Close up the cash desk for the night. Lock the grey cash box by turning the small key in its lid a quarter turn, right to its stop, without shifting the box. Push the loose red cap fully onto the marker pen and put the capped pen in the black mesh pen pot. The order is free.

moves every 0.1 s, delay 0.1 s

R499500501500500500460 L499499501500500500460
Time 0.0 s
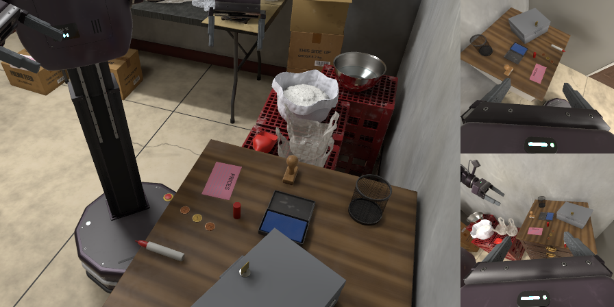C543 R409595425587550496494503400110e304617417 L500618473495573432400492498110e484596587

R504504497500501501460e497497500 L500501490500498500460
R511511491501502501460e491491503 L501503473500495499460
R518517485501503502500e490488502 L502505457501493499500
R521522481501503503500e497489498 L503507447500491500500
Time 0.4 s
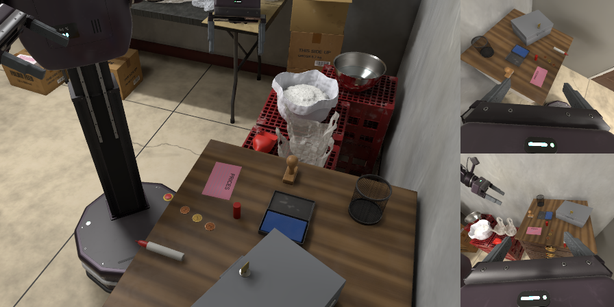C543 R412598423586551495492503400105e302615417 L501619465499574432400493494109e490594583

R524525479501504503460e502490495 L503508442499489500460
R524526479502505503462e511495491 L502507441498488500460
R523527479502505503500e520504489 L502506442497487501460
R523528479501505503500 L502506442496486502471
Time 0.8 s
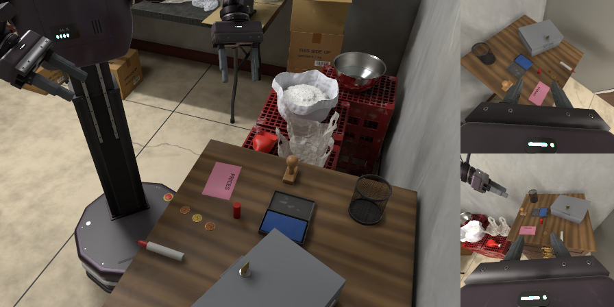C543 R424610413582556491486506401048e304610415 L503623438509573432403492478052e511590559

R522528479501505504500 L502505441495485503500
R521529478501505504500 L502507442494484505500
R521531478501506504500 L502508442493483507500
R519532478501506504500 L502508441493482508500e499507440
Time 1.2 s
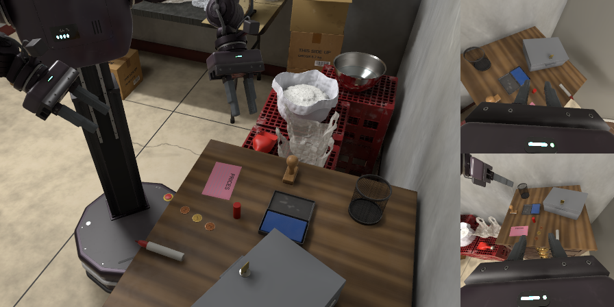C543 R433621404579561487479506402046e314615411 L505626415519570431410485460030e520593530

R517532479500505503500 L502509442492481510500e494505444
R515534479500505503500 L502510443491479513500e488508446
R513536480500505503500 L501513444491477516500
R512536481500505502500 L500515445491475520500
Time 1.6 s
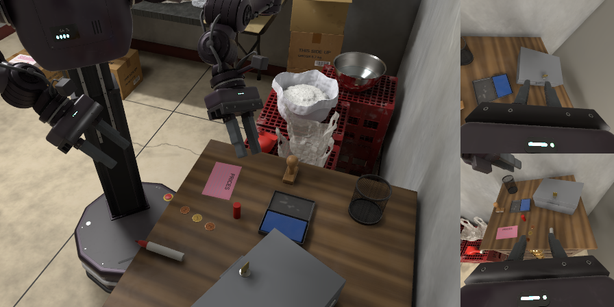C543 R442638393573566481470506405046e322620410 L507632386529566430433462436030e518596505

R510538482499504502500 L500519451492473523500
R510538483499503501500 L499521458494472524500
R510537486499503500500 L497522467496472525500
R510537486498502500500 L496523475497472526500
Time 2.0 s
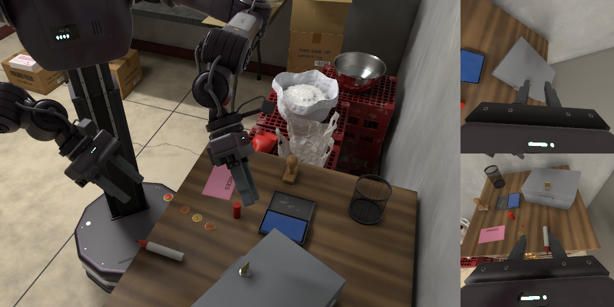C543 R448655385570568477465504406046e326625411 L507641364533570437480439423030e508602483

R512535488497501499500 L495525482499473525500
R512532489 L495525488500475525500
R511528491498500498500 L494524493501478523500
R511525492498500498500 L493522496502481521500
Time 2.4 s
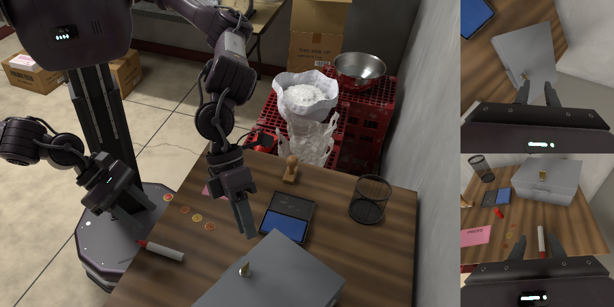C543 R453671379570567474464502407046e330631414 L505652356527581448535441427030e496606469

R510522493498500499500 L493518499502484518500
R509519494498500499500 L494515501502487514500
R506512497 L496510501501492510500
L497503502
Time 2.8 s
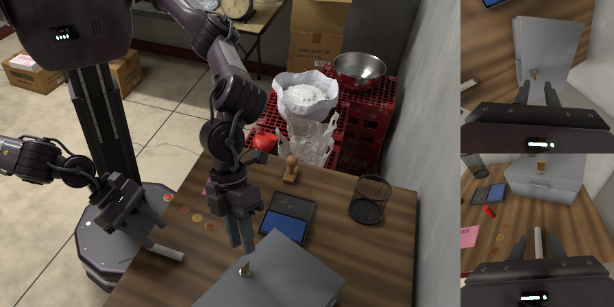C543 R458681376571565473464500407046e334634415 L503661355516588456564456437030e488606462

R500499501 L499499503
hold
hold
hold
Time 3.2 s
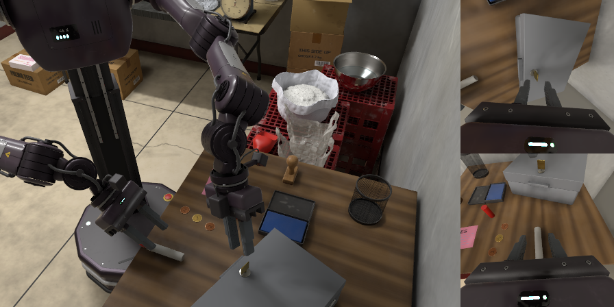C543 R458681375571564472464500407046e334635415 L503661355515588456565457438030e487606461

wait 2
R499498501 L498498503
R499498502 L498498505
R499498502
L499499503
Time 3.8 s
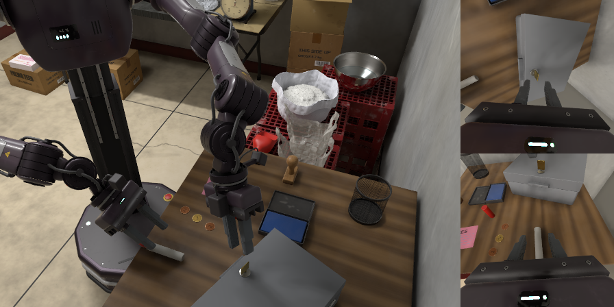C543 R458681376571564472464500407046e334635415 L503661355515588455565457438030e487606462

hold
hold
L500505499500499500496
L501511497
L502515496
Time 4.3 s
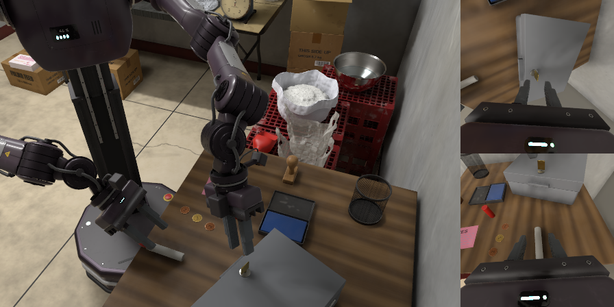C543 R458681376571564472464500407046e334635415 L503662355515588456566457438030e487606461

L502515495
L501513496
L500510497
L500508498
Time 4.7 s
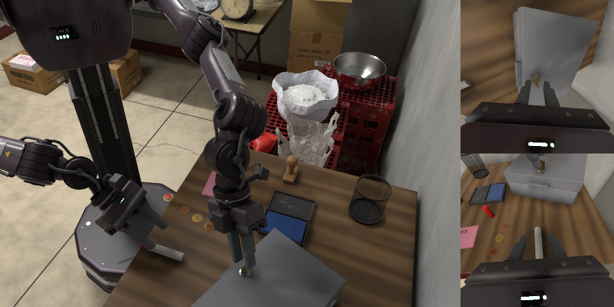C543 R458681375571564472464500407046e334635415 L504669352515588456566458438026e482606458

L500506500500501499496
hold
L499500504500501499496e496501499
L499499505500502499500e501503500
